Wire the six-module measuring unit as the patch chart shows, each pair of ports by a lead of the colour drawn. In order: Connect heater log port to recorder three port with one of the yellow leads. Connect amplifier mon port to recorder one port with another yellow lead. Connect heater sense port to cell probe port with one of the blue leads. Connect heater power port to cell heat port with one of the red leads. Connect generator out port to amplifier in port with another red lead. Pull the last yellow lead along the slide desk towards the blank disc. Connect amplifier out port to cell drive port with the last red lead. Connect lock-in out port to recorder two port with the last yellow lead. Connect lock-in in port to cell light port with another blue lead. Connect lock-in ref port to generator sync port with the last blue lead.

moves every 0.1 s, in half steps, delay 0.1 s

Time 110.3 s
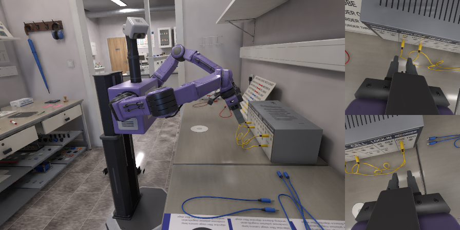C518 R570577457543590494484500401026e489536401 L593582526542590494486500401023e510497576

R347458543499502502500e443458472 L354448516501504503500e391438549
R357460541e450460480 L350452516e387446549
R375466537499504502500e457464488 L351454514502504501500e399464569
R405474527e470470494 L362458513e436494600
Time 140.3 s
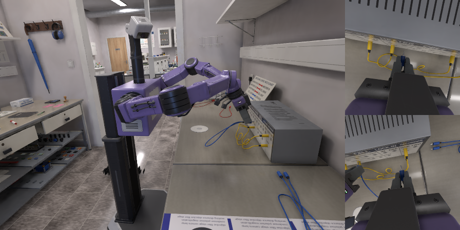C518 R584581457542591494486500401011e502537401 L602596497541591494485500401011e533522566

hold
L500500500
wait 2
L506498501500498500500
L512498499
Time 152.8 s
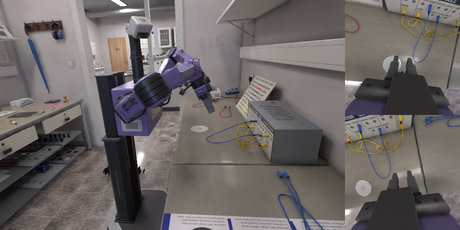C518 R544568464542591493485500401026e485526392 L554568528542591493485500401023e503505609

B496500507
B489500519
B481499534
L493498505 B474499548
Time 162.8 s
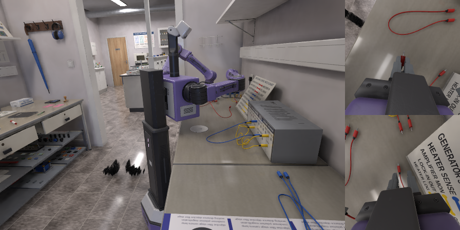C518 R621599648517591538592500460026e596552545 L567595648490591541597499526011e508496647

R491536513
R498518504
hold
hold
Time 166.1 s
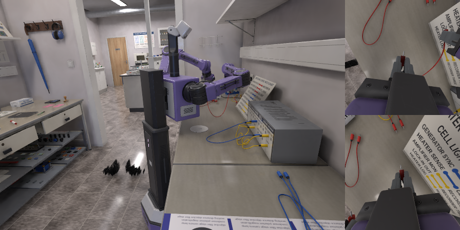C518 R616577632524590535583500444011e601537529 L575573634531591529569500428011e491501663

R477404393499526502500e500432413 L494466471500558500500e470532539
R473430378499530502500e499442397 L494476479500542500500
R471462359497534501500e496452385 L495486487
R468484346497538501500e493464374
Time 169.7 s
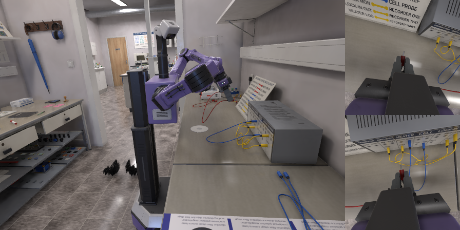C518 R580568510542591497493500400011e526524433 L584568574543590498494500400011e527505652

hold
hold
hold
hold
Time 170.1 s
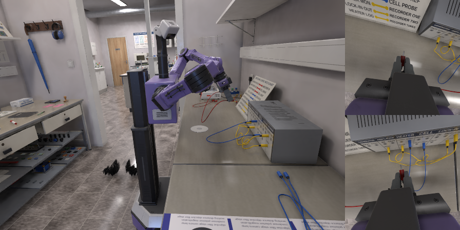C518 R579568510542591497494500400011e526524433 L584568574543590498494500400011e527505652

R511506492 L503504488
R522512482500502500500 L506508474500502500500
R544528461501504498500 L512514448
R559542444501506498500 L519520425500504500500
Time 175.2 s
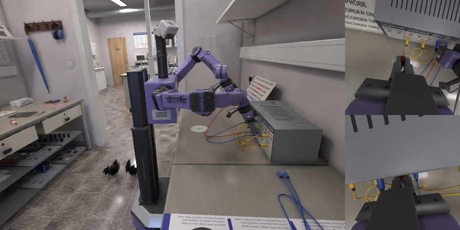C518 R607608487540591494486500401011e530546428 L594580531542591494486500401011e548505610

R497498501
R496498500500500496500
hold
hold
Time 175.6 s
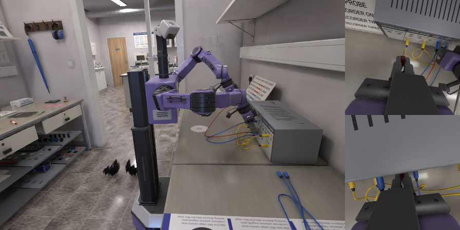C518 R607608487542591494486500401011e529546428 L595581531542591494486500401011e548505610

hold
hold
R497498501500500500512
R499498502
hold
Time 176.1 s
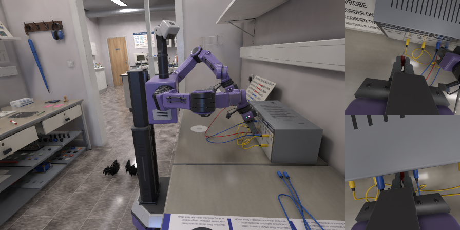C518 R607608487542590494486500401023e528546427 L595581531542591494486500401011e548505610

hold
R500500500
R497494501
R493486501
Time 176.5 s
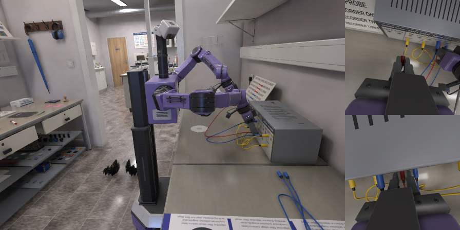C518 R606608487542590494486500401023e528546428 L595581531542591494486500401011e548505610

R486470502e488494492
R479454503e485492490 L501500498
R470432503 L502502487
R458416504500500500503 L502506470
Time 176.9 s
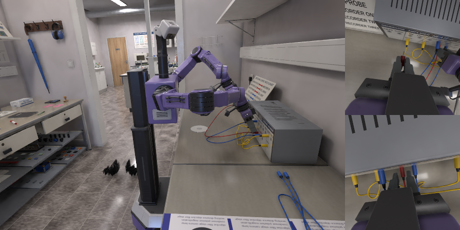C518 R604603487542590494486500401023e526544426 L595581531542591494486500401011e548505610

R446406496 L505512440e511518445
R435404484 L508520415e515528420
R422410464 L512532399e517540406
R412418448 L514544398e514548402
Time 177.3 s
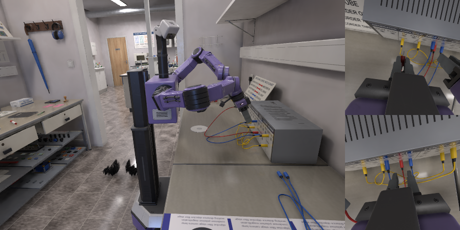C518 R595587486543590494486500401026e518540422 L596583521541591495487500401011e550509598

R402426432 L516552417
R397432423 L518554440
R403440426 L520546468
R416450435 L520538486
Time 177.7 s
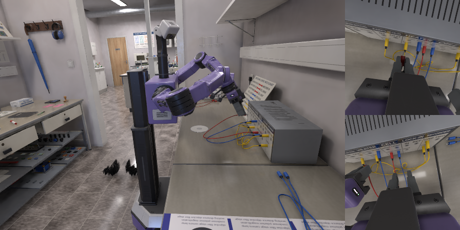C518 R581576476543590494486501401026e504543417 L599590508541591495487500401011e552515588

R435462450 L520524496
R455472465 L517514497
R474486481 L516504499
R489494490 L512502499
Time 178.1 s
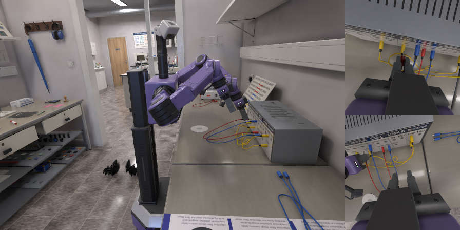C518 R569569467543590494486500401026e491550414 L602596506542591494486500401011e553519585

L509500500
L506500501
L504498500
hold
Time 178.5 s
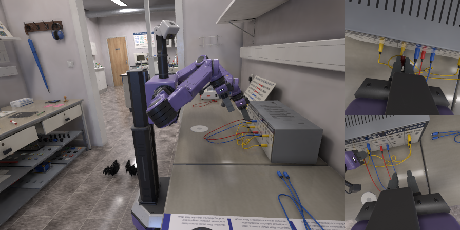C518 R568568466542590494486500401026e490550414 L604596506542591494486500401011e554520584

hold
hold
L504498500500502500500
L510496498
L512496499
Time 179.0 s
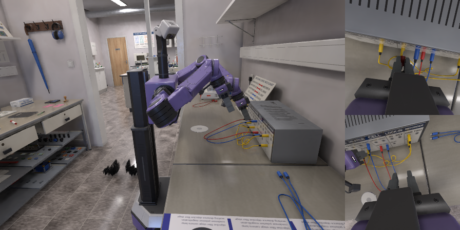C518 R568568466542590494486500401026e490550414 L604596506542591494486500401011e554520584

L510498498
L509500500
L510500498
L512500499
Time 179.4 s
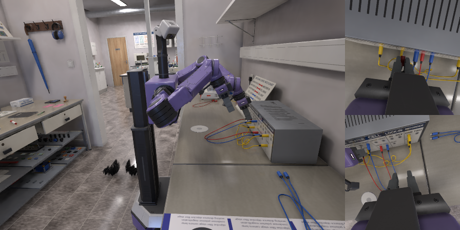C518 R568568466542590494486500401026e490550414 L606595506541591494485500401011e554521584

L512500497
L512500497
L511498496
L510500498
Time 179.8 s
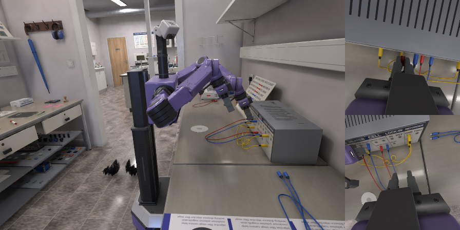C518 R568568466542590494486500401026e490550414 L608595506541591494486500401011e554522583

Le505506503
hold
hold
hold
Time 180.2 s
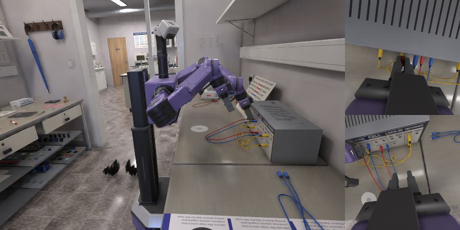C518 R568568466542590494486500401026e490550414 L608595505541591494486500401011e555523583

L510500498
L517500497
L522500495
L527500495
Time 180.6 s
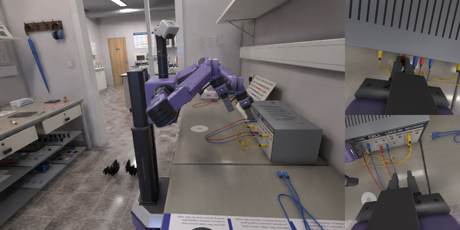C518 R567568466542590494486500401026e490550414 L609595505541591494486500401011e555524583

L529500494
L529500494
L527500495
hold
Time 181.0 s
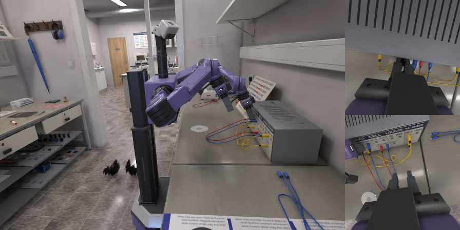C518 R567568466543590494486500401026e490550414 L610595505540592495486501401011e555525582

hold
L521500497
L515500496
L510500498
L503500499
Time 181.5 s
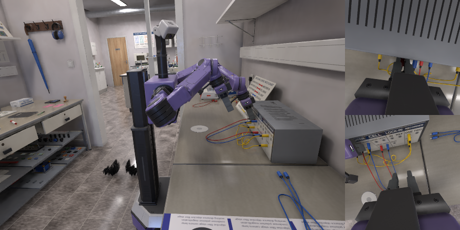C518 R567568466543590494486500401026e490550414 L610595505540592495486501401011e555525582

L498500499
hold
hold
hold
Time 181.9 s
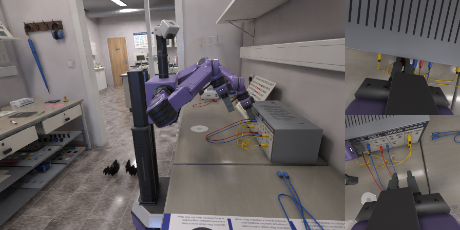C518 R568568466542590494486500401026e490550414 L610595505541591494486500401011e555524583

hold
L500498500500500500512
hold
hold
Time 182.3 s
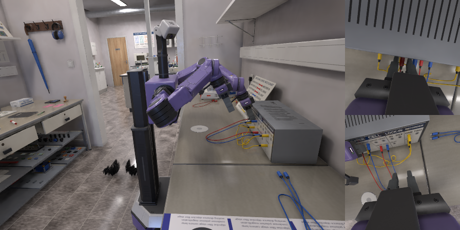C518 R568568466542590494486500401026e490550414 L610595505542591494486500401023e555523583

L497494501
L495486502
L486470506e497484514
L479456516
L468446538
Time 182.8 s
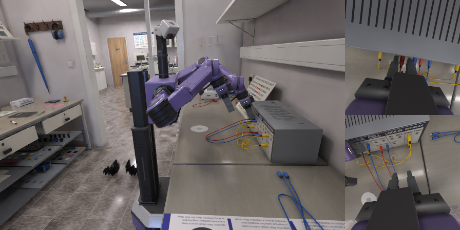C518 R568568466542590494486500401026e490550414 L609593505542591494486500401023e555522583

L463440562500498500500
R502498505 L456444594e480432595
R505496513 L455450618500496500500e477434616
R517494533 L455458638502496501500e471442633
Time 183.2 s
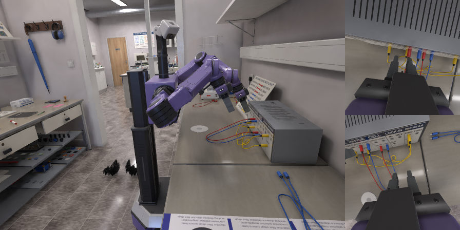C518 R568568466542590494486500401026e490550414 L604584514542591494486500401023e552513593

R529490554500498500500 L455462647501494503500e462450637
R545488586500496500500 L455464652501494503500e453462642
R552486612500494500500 L455464652501494503500e446474643
R552490635500492500500 L453464651502494501500e439486644
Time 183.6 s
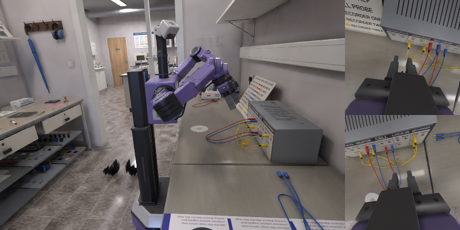C518 R572567473542590494487500401026e497544415 L596577537542590495489500401023e546504616

R542496645500492500500e621422566 L454466649e433500641
R527504640500492500500e609436569 L457470637502494501500e432510629
R514510625e590450566 L463474620e436520613
R503512595501494498500 L471480591
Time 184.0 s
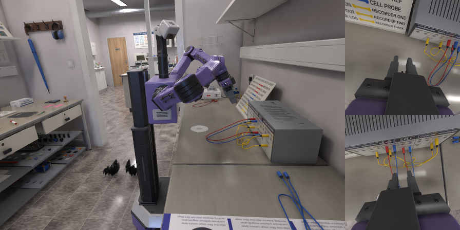C518 R580566499542591496491499400026e521528428 L588570564543590496491500400023e533504645

R499512566 L480484564
R496508536 L490492535
hold
hold
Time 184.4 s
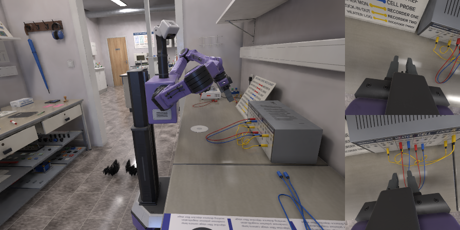C518 R580568509543590496493499400026e526525433 L584568574543590496492500400023e528506652

hold
hold
R499500502 B494500506
B484500517
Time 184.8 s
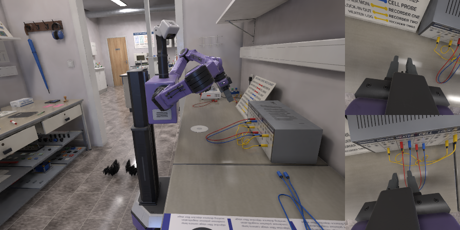C518 R580568510543590497493500400026e526525433 L584568574542591497492500400023e528506652

B471499530
L491496505498498499500 B460499542
B449498551
R496498503 B441497560
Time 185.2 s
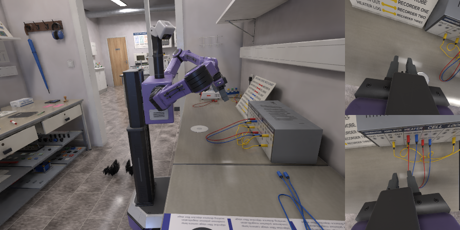C518 R573568518543591500501500400026e525525438 L573568583542591500500500400023e510506656

L496498500 B435496567
B432496570
B430496571
B430495571
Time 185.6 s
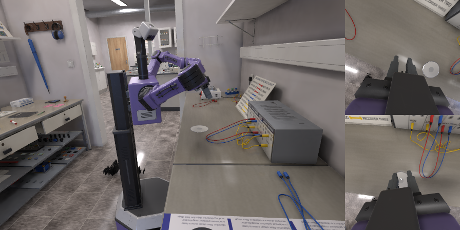C518 R551568536542590508519500402026e519525449 L539568600541591507519500402023e464506661

B433496569
B439496563
B446497555
B455498547
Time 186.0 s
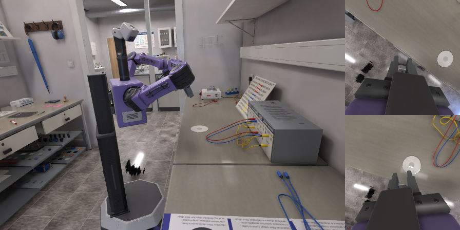C518 R521568552540590517539500408026e509525461 L496568612539591516539499408023e406506654

B465498533
R504500497 B477499522
L506502501 B490499511
R505502498 L507502499 B504499508
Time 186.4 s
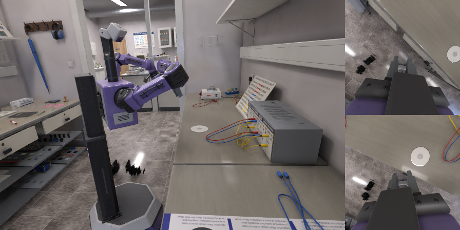C518 R508568556538590520547500412026e505525463 L478567613538591520547500412023e389506649

B518500517
B532500533
R504502506 L504502506 B545501548
R503502508 B555503558
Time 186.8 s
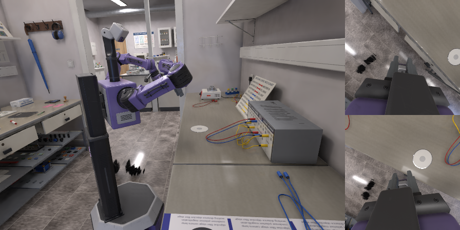C518 R514568565537590522552500414026e518525475 L481567620536591522552500414023e390506653

R503502508 L501502507 B562504565
L500502504 B567504567
B568504566
B565504564
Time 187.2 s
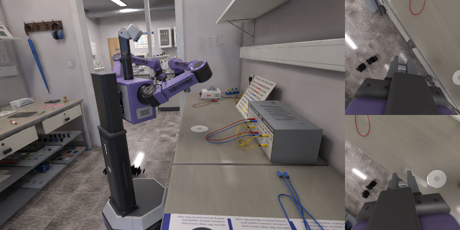C518 R527568595533590527564500423026e541525503 L485568644532591527564500423023e390506661

B559504559
B551503550
B540502539
R498498495 B526501525
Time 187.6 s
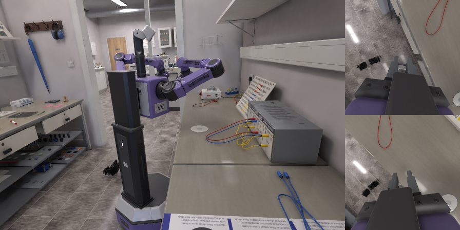C518 R536568632527591532577500436026e568525546 L486568674527591532577500436023e389506673

B513501511
R498496490 L499496493 B509501496
B516500481
B530500466
